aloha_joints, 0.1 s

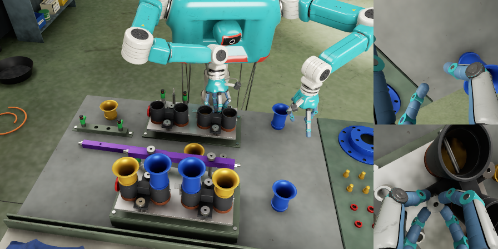R joints 88 31 -89 122 -120 81 16, 367 -40 87, 36 5 -93, 14 -99 0, 24, tips 0 -19 121, 14 0 120, 0 18 123, -19 0 121. L joints 82 63 -83 106 -87 77 -30, 450 251 111, -1 0 -100, 0 -100 0, 34, tips 0 24 123, 96 0 109, 0 -23 123, -96 0 109. Torso joints 431. Base. Camera 1316 -193 916, -72 3 -69, 3 100 0
[1.434, 1.091, -1.456, 1.849, -1.524, 1.346, -0.530, 0.27, 0.000, 0.024, 0.123, 0.096, 0.000, 0.109, 0.000, -0.023, 0.123, -0.096, 0.000, 0.109, 1.542, 0.535, -1.561, 2.136, -2.092, 1.409, 0.287, 0.19, 0.000, -0.019, 0.121, 0.014, 0.000, 0.120, 0.000, 0.018, 0.123, -0.019, 0.000, 0.121, 0.431, 0.000, 0.000, 0.000]

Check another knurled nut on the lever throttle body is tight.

[1.434, 1.092, -1.456, 1.849, -1.524, 1.346, -0.531, 0.27, 0.000, 0.024, 0.123, 0.096, 0.000, 0.109, 0.000, -0.023, 0.123, -0.095, 0.000, 0.109, 1.542, 0.537, -1.562, 2.136, -2.094, 1.401, 0.270, 0.18, 0.000, -0.019, 0.121, 0.016, 0.000, 0.120, 0.000, 0.017, 0.122, -0.018, 0.000, 0.120, 0.431, 0.000, 0.000, 0.000]
